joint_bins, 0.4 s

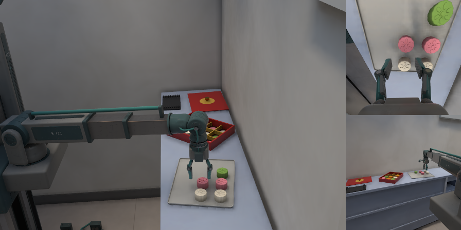R joints 15 95 138 138 0 -95 82, 759 -185 82, 0 0 -100, 99 -11 0, 58. Torso joints 600. Base. Camera 671 -1398 938, 0 90 -44, 100 -3 -6

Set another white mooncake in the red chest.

134 125 130 130 128 131 122 153 128 128 128 128
